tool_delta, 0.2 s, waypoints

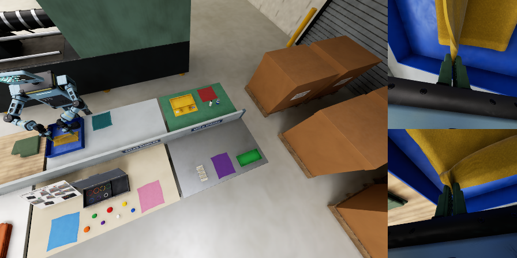R -1825 1727 646, 10 91 -40, 98 -3 18, 4. L -1581 1726 735, 20 91 -35, -8 38 92, 5. Base. Camera 1829, 5 90 44, 100 -6 0

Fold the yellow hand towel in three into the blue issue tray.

R521496503502499500502 L505522505501498500501 B500500500
